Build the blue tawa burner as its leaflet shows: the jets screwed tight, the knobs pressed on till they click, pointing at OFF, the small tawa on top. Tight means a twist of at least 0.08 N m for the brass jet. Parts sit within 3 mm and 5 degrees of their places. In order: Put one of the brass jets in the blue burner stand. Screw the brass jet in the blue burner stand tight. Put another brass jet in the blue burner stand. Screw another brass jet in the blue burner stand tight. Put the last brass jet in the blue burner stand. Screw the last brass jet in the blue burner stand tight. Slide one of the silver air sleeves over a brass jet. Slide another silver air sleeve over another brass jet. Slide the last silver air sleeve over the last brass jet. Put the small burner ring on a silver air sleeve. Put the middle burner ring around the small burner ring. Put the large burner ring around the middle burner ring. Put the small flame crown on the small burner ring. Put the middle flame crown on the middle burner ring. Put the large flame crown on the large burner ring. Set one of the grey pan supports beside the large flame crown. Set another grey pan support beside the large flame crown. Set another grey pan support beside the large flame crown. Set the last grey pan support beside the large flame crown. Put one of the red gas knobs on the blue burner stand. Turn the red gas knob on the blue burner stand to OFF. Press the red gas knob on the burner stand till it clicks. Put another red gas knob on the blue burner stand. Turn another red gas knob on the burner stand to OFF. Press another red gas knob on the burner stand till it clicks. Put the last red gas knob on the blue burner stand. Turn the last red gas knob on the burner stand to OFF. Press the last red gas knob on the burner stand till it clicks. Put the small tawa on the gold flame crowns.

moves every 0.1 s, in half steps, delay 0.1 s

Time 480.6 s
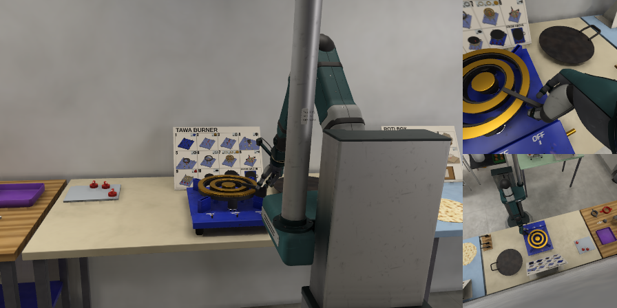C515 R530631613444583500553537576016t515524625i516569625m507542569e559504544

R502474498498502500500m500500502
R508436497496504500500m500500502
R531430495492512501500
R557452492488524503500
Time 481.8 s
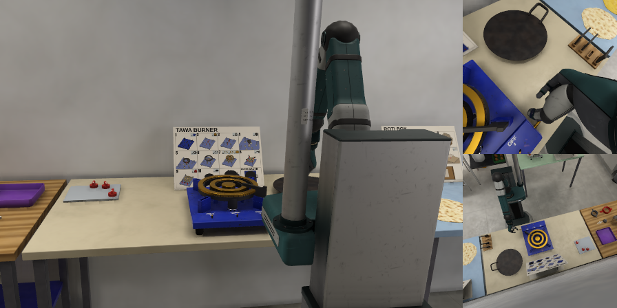C515 R561618610441580507577554534017t515524624i515569626m507543574e572495534

R579500492486532502500
R579500492485534504500
R579500492485534504500
R577500492485532504500
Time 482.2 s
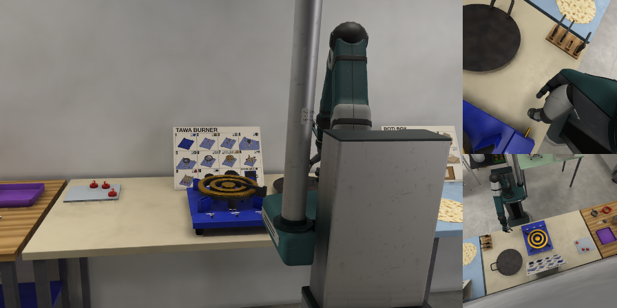C515 R577618608441580514581558508017t515524624i515569626m507543574e578496535

R577500494485532504500
R577500492485534504500
R575500492485534504500
R575500494485532504500
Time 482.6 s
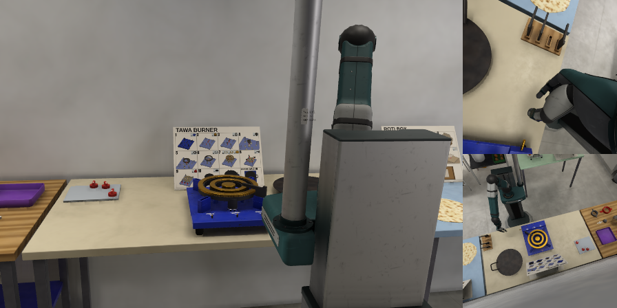C515 R594618607443580519578560481017t515524624i515569626m507543574e584498536

R575500494485532504500
R575500494485532504500
R575500492485534504500
R575502492485534504500
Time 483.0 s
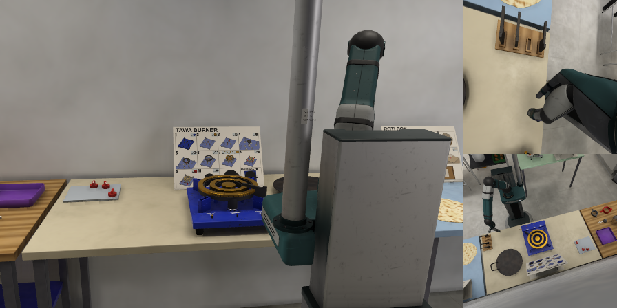C515 R612618605446580525566559454017t515524624i515569626m507543574e594502540

R575500494485532504500
R577500496485532504500
R577500496485532504500
R577500494485532504500
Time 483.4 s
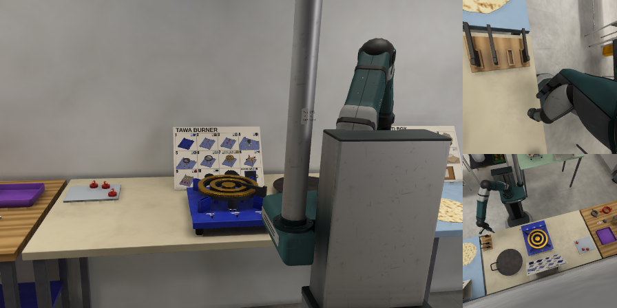C515 R629618604450581529550555433017t515524624i515569626m507543574e603508543

R581500495483532504500
R581500495483532506500
R583508495483532504500
R583516495483532504500
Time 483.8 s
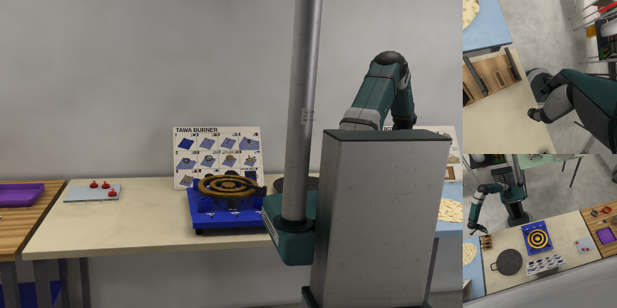C515 R645618602453583530533548419017t515524624i515569626m507543574e612515545

R567540495485524504500
R545568497492516503500
R520574500496508500500
R506562501
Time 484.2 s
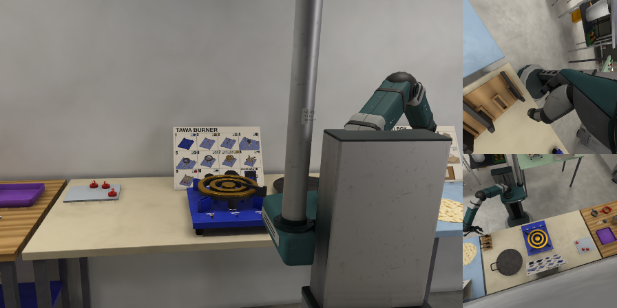C515 R660628601456584530514540409017t515524624i515569626m507543574e624533550

R500538500
R498516500
R498504500500500500500
hold
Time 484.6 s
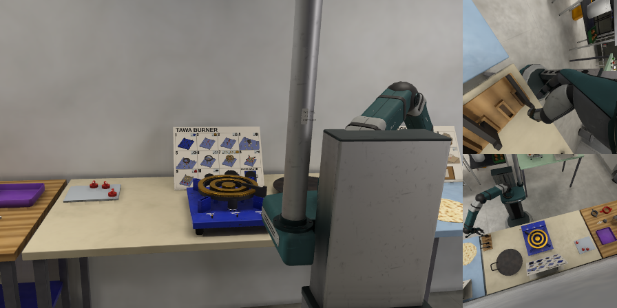C515 R661635601456585530514540409017t515524624i515569626m507543574e625535551

hold
R500512504
R501534506500498500500
R501544506
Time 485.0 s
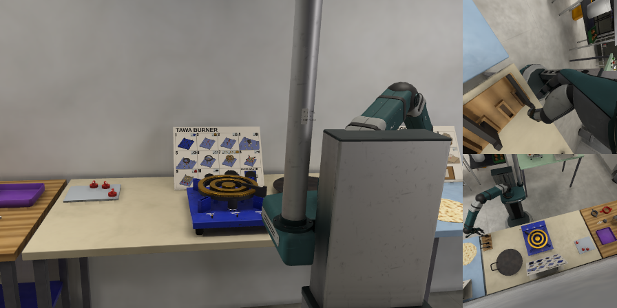C515 R661637601456585530514540409017t515524624i515569626m507543574e625538552

R502538504
R500528502
R500522500
R500514500
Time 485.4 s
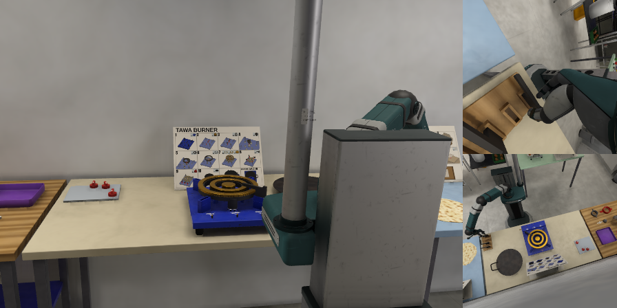C515 R661645602456584530515540409017t515524624i515569626m507543574e626543554

hold
hold
Ri500498500
Rt500504500i500495500
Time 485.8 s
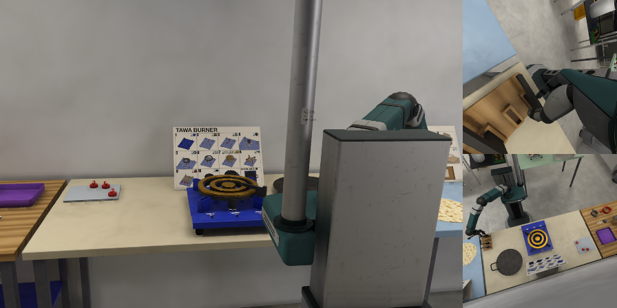C515 R661646602456585530515540410017t515524624i515569626m507543574e626543554

Ri500495500
Ri500494500
Rt500503500i501494500
Rt500503500i501494500
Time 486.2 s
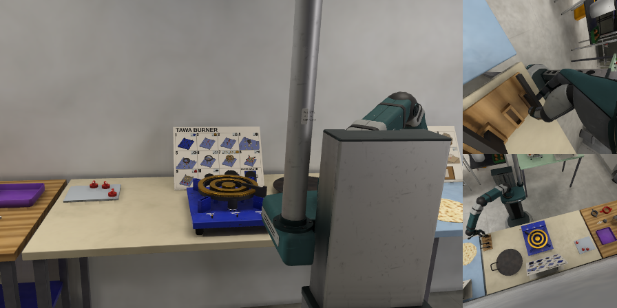C515 R661646602456585530515540410010t515528624i515563626m507543574e626543554

Rt500503500i501494500
Rt499504500i500494500
Ri500494500
Rt500501500i500497499
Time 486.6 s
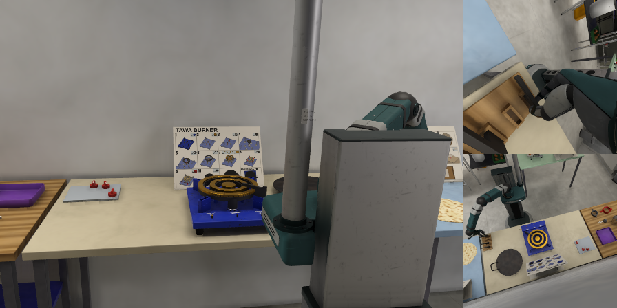C515 R661646602456585530515540410004t515531624i516557626m507543574e626543554

Rt501504499i501494498m500500499
Rt501508498i502491496m500500497
Ri501494497
Ri501495497m500500497
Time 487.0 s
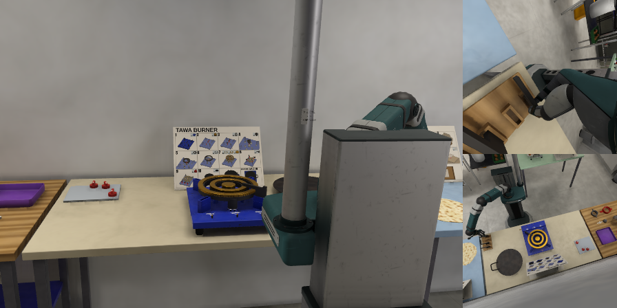C515 R661646602456585530515540409003t516530625i517553626m507543572e626543554

Rm500500497
Rt500509497m500500497
hold
Rt499506498m500500497
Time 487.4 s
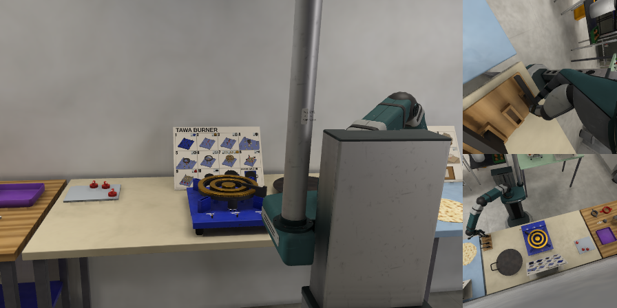C515 R661646602456585530515540409002t516533624i516556626m507543569e626543554

Rt500510497i502487495m500500497
Rt500512497i502486495m500500497
R500492500t501513496i503485494m500500497
R500482500
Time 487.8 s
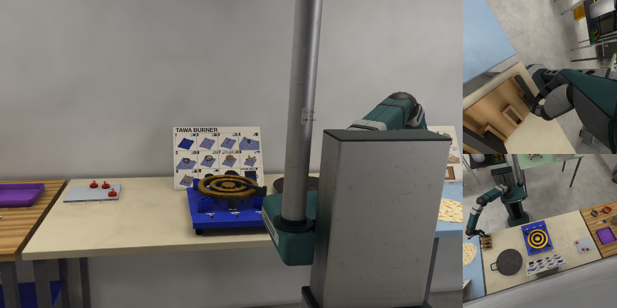C515 R661646602456585530515540409001t516534624i516555626m507544565e626543554

R502470500t500511496m500501498
R502456500
R502462500
R500480498
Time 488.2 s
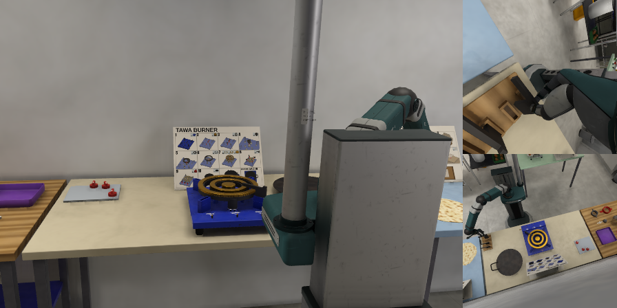C515 R661639602456585530515540410000t515535623i518553625m507545563e625540553

hold
hold
R500494500
R500472500t501510497i501488496
